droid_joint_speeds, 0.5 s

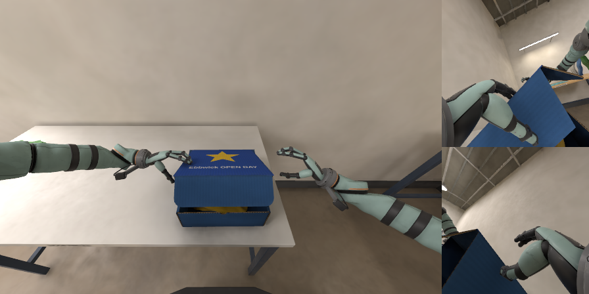R joints 22 72 -34 107 7 44 66, 457 -198 221, 17 93 -34, 54 20 82, 57, tips 13 14 105, 18 85 105, 3 83 105. L joints 89 66 -113 89 9 72 56, 462 136 190, -31 -74 -60, -36 67 -65, 79, tips 12 6 105, 18 -85 105, 3 -86 105. Torso joints 250. Base. Head 0 35. Camera 146 0 584, 74 0 -67, 0 -100 0

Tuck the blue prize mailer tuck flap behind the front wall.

[0.00, 0.00, 0.00, 0.00, 0.00, 0.00, 0.00, 0.32, 0.000, 0.006, 0.000, 0.000, 0.000, 0.000, 0.000, 0.000, 0.000, -0.01, -0.13, 0.03, -0.25, -0.05, 0.13, 0.05, 0.03, 0.000, 0.000, 0.000, -0.002, -0.001, 0.000, 0.000, 0.000, 0.000, 0.000, -0.046, 0.000, 0.000, 0.00, 0.00]
